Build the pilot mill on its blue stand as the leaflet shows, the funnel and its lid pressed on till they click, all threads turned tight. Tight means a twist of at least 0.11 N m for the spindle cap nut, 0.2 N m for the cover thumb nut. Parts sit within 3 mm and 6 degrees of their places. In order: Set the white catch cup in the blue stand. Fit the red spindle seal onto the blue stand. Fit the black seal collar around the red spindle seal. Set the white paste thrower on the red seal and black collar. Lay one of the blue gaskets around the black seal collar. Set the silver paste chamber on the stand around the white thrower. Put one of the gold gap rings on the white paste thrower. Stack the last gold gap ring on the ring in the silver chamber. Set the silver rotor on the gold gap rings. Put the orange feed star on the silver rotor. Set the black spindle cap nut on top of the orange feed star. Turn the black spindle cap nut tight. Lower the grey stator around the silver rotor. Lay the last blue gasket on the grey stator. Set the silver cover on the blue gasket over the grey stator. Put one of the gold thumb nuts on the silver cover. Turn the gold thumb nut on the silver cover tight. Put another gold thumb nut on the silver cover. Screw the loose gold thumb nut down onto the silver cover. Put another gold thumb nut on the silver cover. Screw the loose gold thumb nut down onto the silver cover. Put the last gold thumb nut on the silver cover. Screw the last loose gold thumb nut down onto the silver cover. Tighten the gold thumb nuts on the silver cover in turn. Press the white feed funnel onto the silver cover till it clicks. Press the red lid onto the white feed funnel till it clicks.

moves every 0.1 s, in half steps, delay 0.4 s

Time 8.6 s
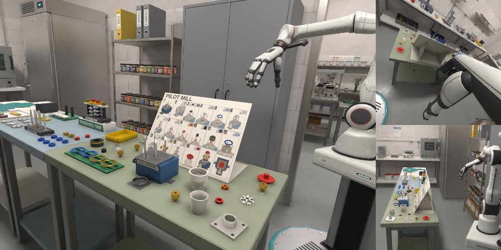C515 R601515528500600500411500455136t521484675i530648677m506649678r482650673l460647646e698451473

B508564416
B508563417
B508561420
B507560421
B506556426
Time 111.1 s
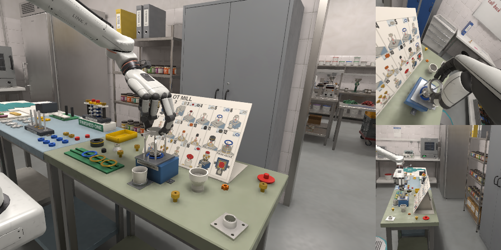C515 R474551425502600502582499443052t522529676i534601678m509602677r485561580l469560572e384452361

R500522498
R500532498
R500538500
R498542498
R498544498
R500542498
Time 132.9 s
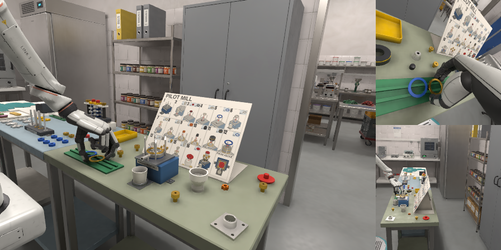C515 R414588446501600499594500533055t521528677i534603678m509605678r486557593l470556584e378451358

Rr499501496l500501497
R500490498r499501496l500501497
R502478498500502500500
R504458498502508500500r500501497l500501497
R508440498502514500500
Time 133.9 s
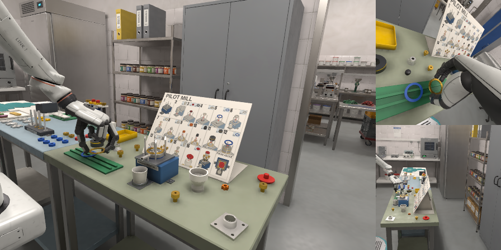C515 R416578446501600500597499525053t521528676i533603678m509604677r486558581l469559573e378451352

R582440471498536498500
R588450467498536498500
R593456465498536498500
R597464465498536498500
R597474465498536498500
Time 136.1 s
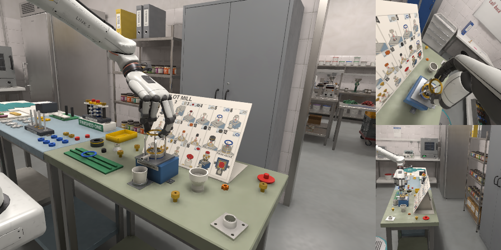C515 R473552425500600499582500443053t521528676i533603678m509604678r486561579l469560572e386452363

R500534500
R500538498
R498542498
R498540498
R500532500
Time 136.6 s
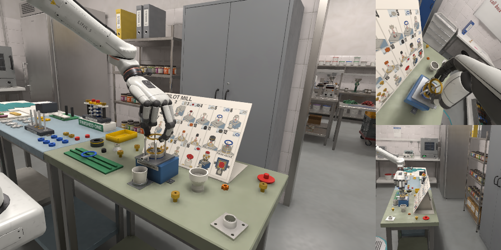C515 R474557426500600499582500443053t521528676i533603678m509604678r486561579l469560572e387452364

R500518498
R498508498
Rt499507499
hold
R500500498
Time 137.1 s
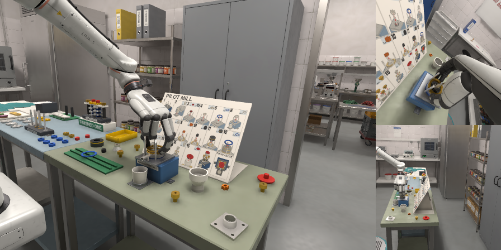C515 R474568426500600499582500443053t521528676i533603678m509604678r486561579l469560572e389453368

hold
hold
Rt501503500i500498500m500499500
Rt501500500i500500501m500499500
Rt500499500i500501500m500501500
Rt500499500i500502500m500502500
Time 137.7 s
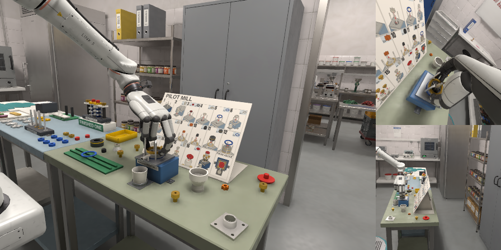C515 R474568425500600499582500443053t520529676i533603678m509604678r486561579l469560572e390453369

Rt500498500i500502499m500503500
Rt500497500i500503500m500503500
Ri500503500m500503500r500500501l500500501
Rr500499502l500500504
Rt501499500i500502500r500497509l501497507
Rr500498505l502495506
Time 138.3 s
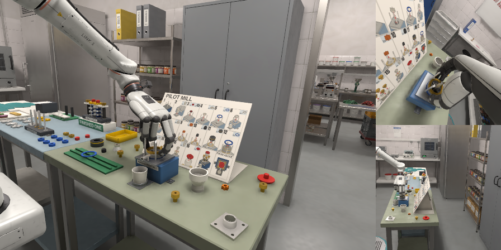C515 R474568425500600499582500443058t520526676i534605678m509607678r486561579l469560572e390453369

Rt501500500r500498509l501497506
Rr500499507l501498504
Rl501500503
Rl501500502
Rr500500501
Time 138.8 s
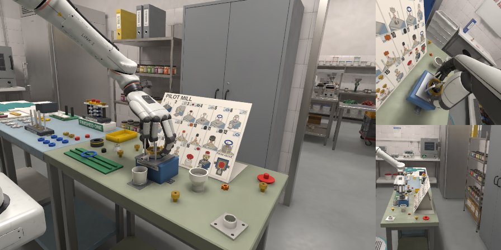C515 R474568425500600499582500443063t521524676i534609678m509609678r486558586l469556580e390453369

R500490498t500505500i500495500m500494500
R500472498500498500500t500511500i500489500m500489500
R496456500500490500500t500512500i500488500m500488500
R492448500500476500500t500510500i500489500m500489500
R486444500498466500500t500507500i500501500m500495500
R480440504500464498500t500502500m500497500
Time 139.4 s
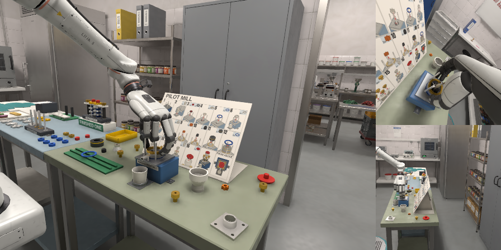C515 R474567425500600499582500443057t521527676i534606678m509605678r486557593l470555584e389453368

R472446508500464500500t500499500i501500500
R464454511500464500500t501506498i500492499m500495498r500500499l500501499
R456464515500464500500t502519495i499486497m500490496r500500496l500501497
R452472519500464500500t500501500i500498500m500501500r500500501l500500501
R450480523500464500500t500501500i499500500m500500501r500500501l501500501
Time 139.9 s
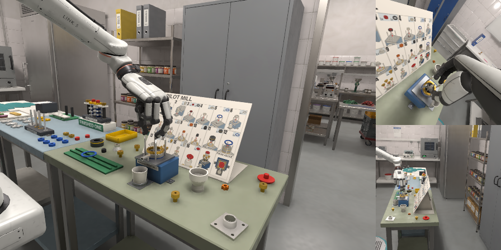C515 R470552426501600499594499467035t521539677i534599678m509593678r486557593l470555584e381451357

R450488527500464502500t499491503i500504502m500506502r500500502l501500502
R450494529500464502500r500500501
R451498533502464502500
R453504535502466502500
R455506537502466500500
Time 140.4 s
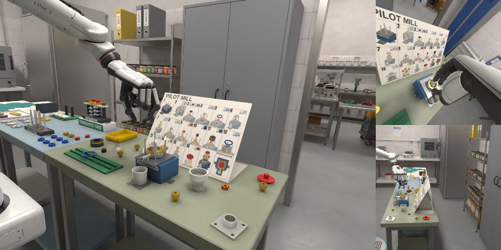C515 R458544432502600498600498501023t522546675i533591677m509589677r486557593l470555584e372452344

R455510541500464500500
R457512541500464502500
R463514543502464502500
R463518545502464502500
R465520543502464502500
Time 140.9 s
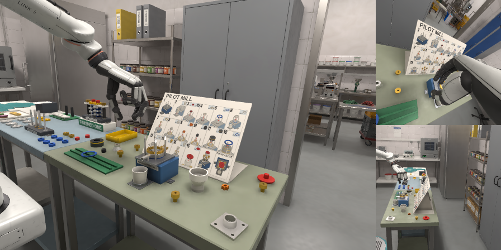C515 R445545441503600498594498534029t521541677i533592678m509592678r486557594l470556584e370453337

R467520546502464502500
R471522546502464502500
R473524546502466502500
R475526548502466502500
R477526548502464500500
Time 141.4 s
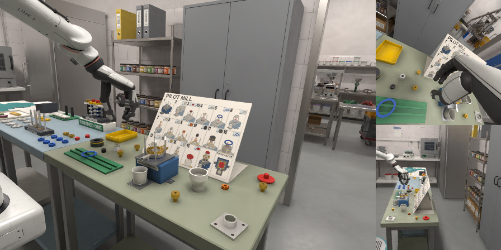C515 R434549454503600499576498565029t522541677i533592678m509592678r486557594l470556584e372452339

R479530548504464500500
R481532546504464502500
R485534544502466502500
R487536542502466502500
R489542538502468502500
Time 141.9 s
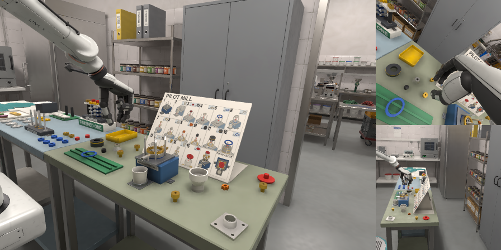C515 R427556467504600499550499587029t522541677i533592678m509592678r486557594l470556584e376451348

R491548536504470502500
R494552530504478502500
R496546520502488502500
R498534508
hold
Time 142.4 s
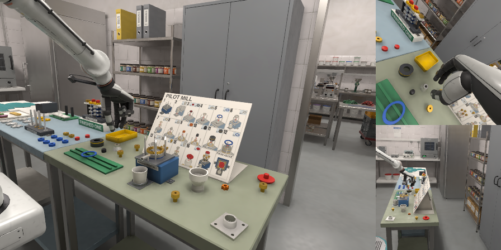C515 R423566479504600500519499598029t522541677i533592678m509592678r486557594l470556584e382452361

R498504498
hold
hold
hold
hold
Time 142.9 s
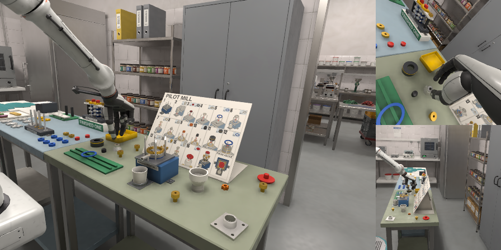C515 R422575482503600501511498599029t522541677i533592678m509592678r486557594l470556584e386453371

hold
R500502498500510500500
R500508498500518500500
R500510498500520500500
R502510496500518500500
R500508496500516498500
R498508498500518498500
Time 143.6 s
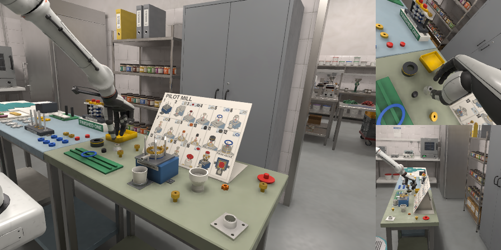C515 R422576483503600501515498599029t522541677i533592678m509592678r486557594l470556584e386453371

R500510500502518500500
R500510498500516500500
R500510496500514500500
R502518498500512500500
R502532500500508500500
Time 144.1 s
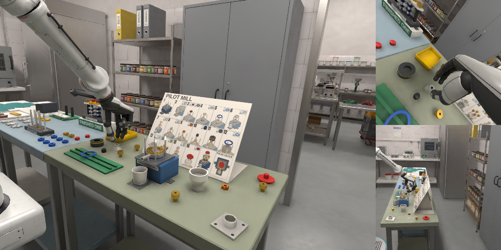C515 R422579482503600501532498595029t522541677i533592678m509592678r486557594l470556584e385453371

R500532500
R498522498
R500508496
hold
R502498498
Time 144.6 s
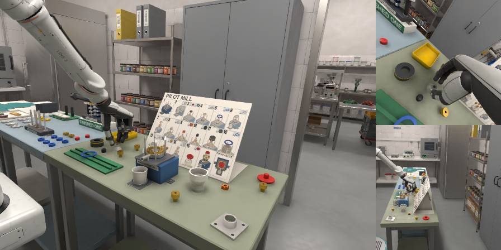C515 R422584482503600500543498590029t522541677i533592678m509592678r486557594l470556584e385454375

Rt500501500i500499500
Rt500506500i500494500m500496500
hold
Rt500505500i500494500m500496500
Rt500504500i500494500m500496500
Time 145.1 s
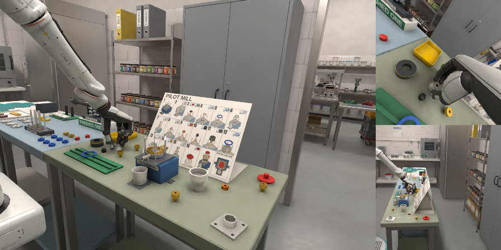C515 R422588482503600500543498590029t522541677i533592678m509592678r486557594l470556584e386455377

Rt499500500i500494500m500496501
Ri500499499m500495500
Rt500505499i500497499m500500499r500500499
Rt501510497i500497498m500499498r500500496l500500497
Rt501509498i500497499m500500499l501500496
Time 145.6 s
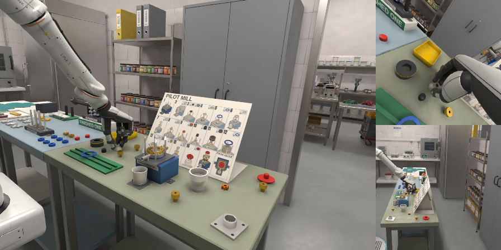C515 R422588482503600500543498590017t522547677i534585679m509587678r486557594l470556584e386455377

Rm500498499r500500496
Ri499496499m500497499r500500496l501501496
Rr500500496
Rt502507498r500501496l500501497
Rr500501497l500501497
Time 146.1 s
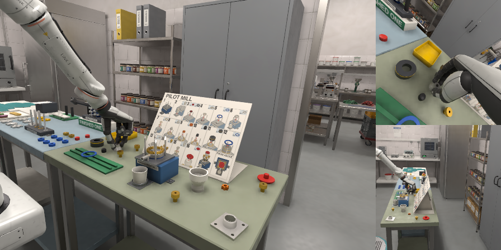C515 R422588482503600500543498590016t521548677i534584678m509587678r486557590l470556581e386455377

hold
R500492498r499501497l500501498
R500482498r499502498
R504464496502502498500r499502498l500501499
R506446492t501507498i499495499m500497499r500502498
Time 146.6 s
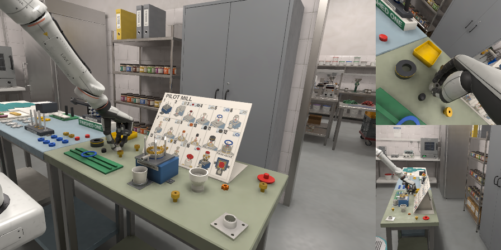C515 R422588482503600500543498590016t522548677i534583678m509587678r486558585l470557576e386455377

R510426484500504500500t501508498l500500499
R520412474500504500500t501509498m500496499r500501498l500500499
R533410460500504498500l500501499
R543418451500506498500i498494498l501501499
R549428443t502508498r500501499
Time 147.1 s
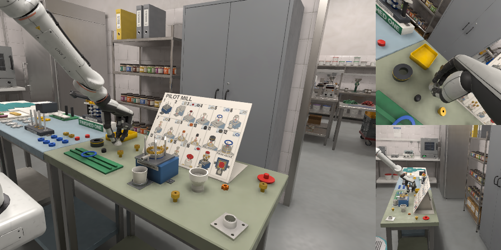C515 R423578481504600501544497590015t522548676i534584679m509586678r486560582l469559574e384453372

R555438435498504498500
R563444429498506498500
R565452427498506498500
R567458425498506498500
R567466423498506498500
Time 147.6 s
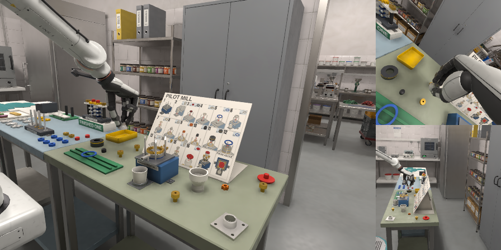C515 R434557469505600502548495588015t522548677i534584679m509586678r486561580l469560573e378451354

R571472421498506498500
R571478421498504498500
R571484421498504496500
R571494419498506496500
R563508427498506498500
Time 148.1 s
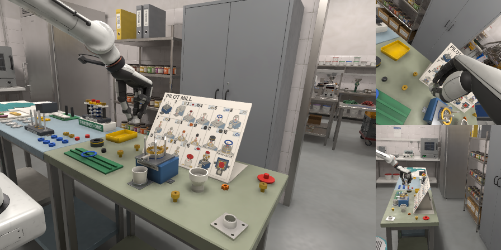C515 R451545450506600503552494585015t522548677i534584679m509586678r486561580l469560573e370452343

R555520439
R537530459
R520532476498502498500
R508524490
hold
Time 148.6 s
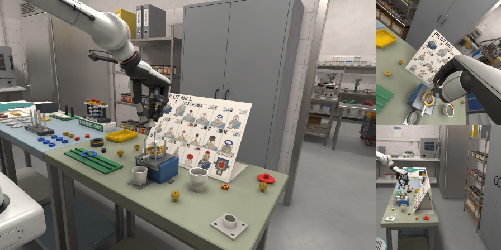C515 R469544430508600503555493583015t522548677i534584679m509586678r486561580l469560573e366452345

R500500498
hold
hold
hold
hold
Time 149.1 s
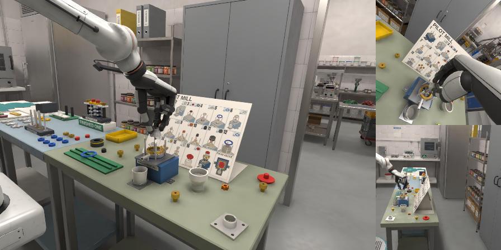C515 R473550426509600502556493583015t522548677i534584679m509586678r486561580l469560573e369452348

R500504498498508500500
R500508498498514500500
R498514498
R498520498
R500522498
R500520500
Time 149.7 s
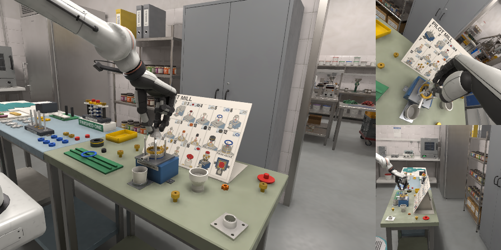C515 R473551425509600501559494580015t522548677i534584679m509586678r486561580l469560573e368452347

R500516500
R500512500
R500506498
hold
hold
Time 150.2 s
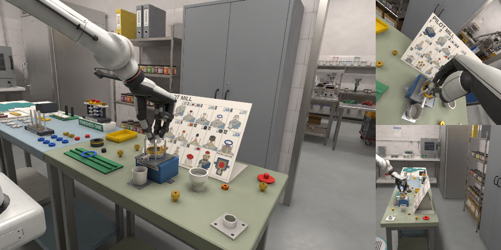C515 R473556425509600501561494579015t522548677i534584679m509586678r486561580l469560573e370452348

R500510498
R500522498
R500528498
R498526498t500509498i500495499m499496498
R498522498
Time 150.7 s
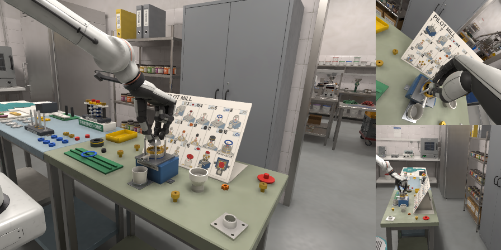C515 R473558425509600501561494579015t522548677i534584679m509586678r486561580l469560573e370451349

R498518498500500500500
R498512498
hold
hold
R498502500
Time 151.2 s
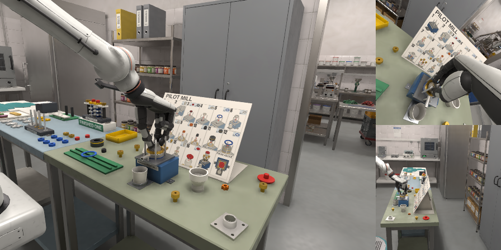C515 R473563425509600501561494579015t523548677i534584679m509585677r486561580l469560573e373451350

R498500500t499506498i499496498m500498499
R498498498t500502500i500499500m500499500
Rt500499500i500501500m500501500
R498500500t500499500i500501500m500501500
R498500500t500498500i500501500m500502500
Rt500498500i500502500m500503500
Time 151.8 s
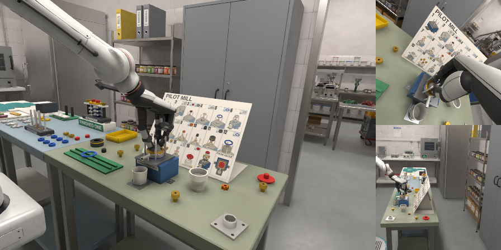C515 R473564425509600502562493578015t522548677i534584679m509585677r486561580l469560573e374451350

Rt500496500i500506500m500506500r500499502l500499502
Ri500506499m500507501r500500505l499500504
Rt499498500i501505499m499507501r500497508l501497507
Ri501502499m499505501r500499504l501499504
Rt499500499i500500499r500496506l502497505
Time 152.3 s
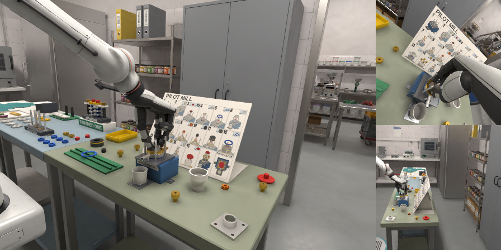C515 R473564425509600501561494579020t522545677i533587679m509587677r486561580l469560573e373451350

Rr500497505l501498504
Ri500499500l501498504
Ri500499500r500500503
Ri500498500r500501502l500500502
R500496498
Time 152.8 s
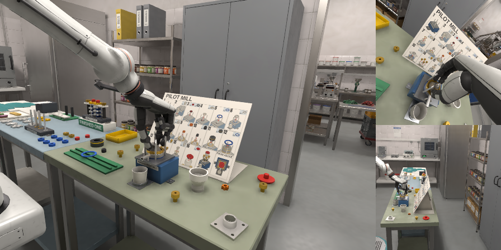C515 R473564425509600501561494579029t522542677i534592678m509594678r486558588l470557580e373451350

R500482498i500498500m500501500
R502464498
R502448498m501499500
R504440498500504500500
R516444494500514502500
R528460490500522502500m500498500
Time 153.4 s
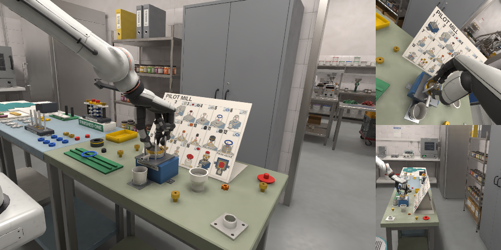C515 R473562425509600501561494579029t521542676i533591678m509595678r486557594l470555585e372451350

R546476487500530502500m499496500
R560484483500534502500
R568492481500536502500
R570498481498536502500
R566504481498534500500
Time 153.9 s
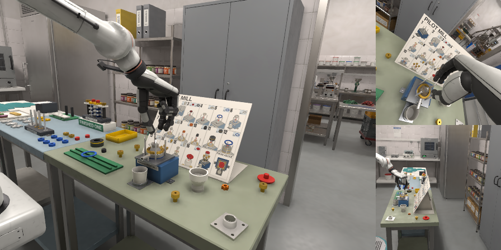C515 R476549424508600501568494573028t521542676i534590678m510594678r486557594l470555585e368452347

R566506481500536500500
R568510481500536500500
R568514479500536500500
R564518479500536498500
R562520481500536498500
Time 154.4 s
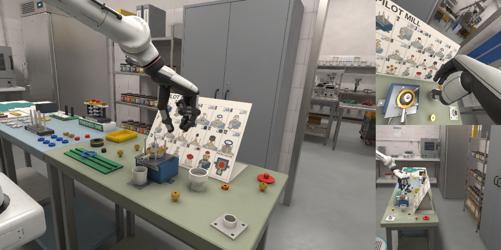C515 R494547419505600498589497546026t521542676i534590678m509590678r486557594l470555585e378451353

R562526483500536500500
R560530483500534500500
R558538483500536500500
R552544483500536500500
R544550485500536498500
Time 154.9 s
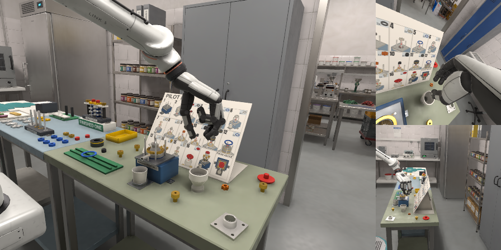C515 R512551414502600498599498513026t521542676i534590678m509590678r486557594l470555585e393453361

R538556489500536498500
R528564492500532500500
R518568494500526500500
R508558496500518498500
R502540498500510498500
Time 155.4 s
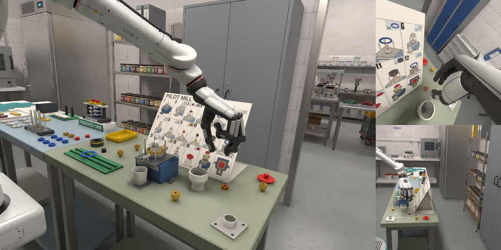C515 R528562409500600499598500479026t521542676i534590678m509590678r486557594l470555585e409458369

R498518498
R498504498
hold
hold
hold
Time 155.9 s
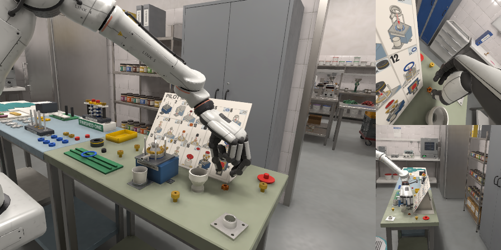C515 R533577408500600500591500458026t521542676i534590678m509590678r486557594l470555585e420465375

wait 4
R496498498
hold
hold
hold
R498514500500502500500
R496532500500504500500
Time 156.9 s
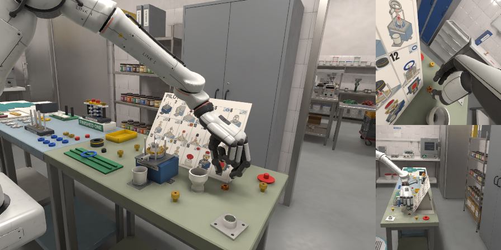C515 R533578408500600499591500458026t521542676i534590678m509590678r486557594l470555585e420465375

R496546498
R498546498
R500536500
R498522500
R498508498500500500500
R498500498
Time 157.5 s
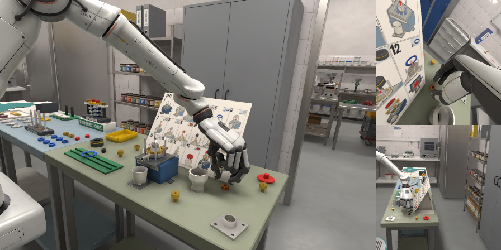C515 R533584408500600499590500457026t521542676i534590678m509590678r486557594l470555585e422467377

Rt500504500i500497500m500495500
hold
Ri500497500m500495500
Rt500504500i500497500m500495500
Rt500504500i500497500m500495500
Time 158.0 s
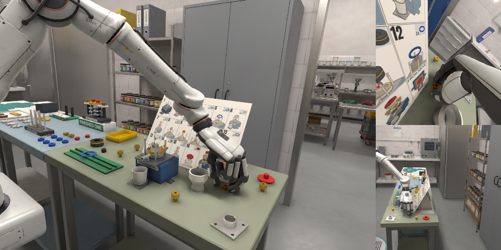C515 R533590408500600499590500456026t521542676i534590678m509590678r486557594l470555585e425469378

Rt500505500i500496501m500495500
Rt500500499m500500499
Rt500503499i500500499m500498499
Rt500507498i499499498m500497498r500501498l500501498
Rt501511497i499498498m500495498r500500496l501500496
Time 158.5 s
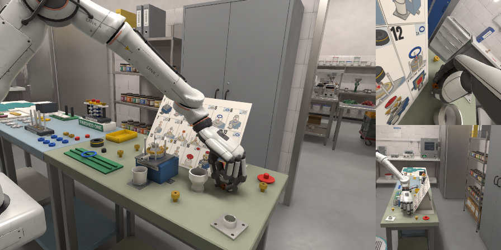C515 R533590408500600500590500456016t521546677i534585678m509583678r486557594l470555585e425469378

Rt501512497i499496499r500500496l501501496
Rt501510498r500500496l501501496
Ri499495499r500500496l501501496
Ri499494498r500500496
Rr499501496l500501497
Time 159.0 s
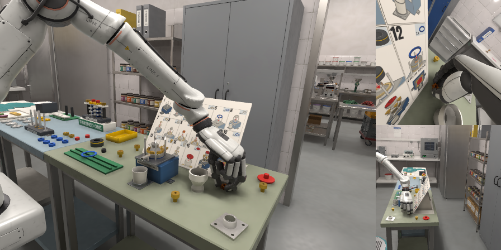C515 R533590408500600499590500456014t521547676i533584677m509581678r486557592l470556584e425469378

R498494498r499501496l500501497
R498484498
R498468500500494500500r500501497l500501497
R496454500500484500500
R490444500500474500500
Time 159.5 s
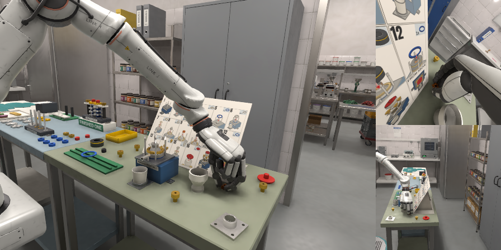C515 R533590408500600499590500456011t521549676i534585678m509579677r486557585l470557577e425469378

R484436502500468500500m500498500r500502498l500501499
R478430506500464498500
R470434508500464500500
R464438509502466500500i499494498r499502499
R458442511502466500500
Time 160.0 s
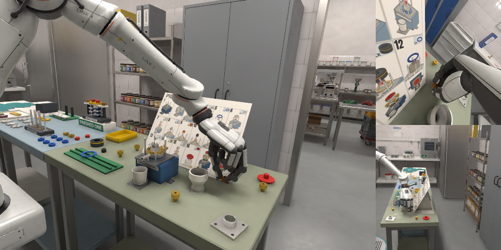C515 R532581408500600499594500467011t521549676i534585678m509579677r486558581l469559573e420465374

R452450511500464502500
R448452513500464502500
R446456515502466502500
R442462517502466502500
R438466517502464502500
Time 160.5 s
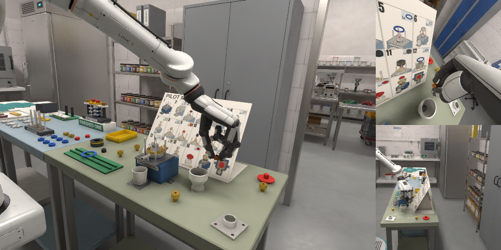C515 R524564411501600499600499500011t521549676i534585678m509579678r486561579l469560572e405456366

R438468517502464502500
R438472517502464504500
R436476519502464504500
R434480519502464504500
R434482519502466504500
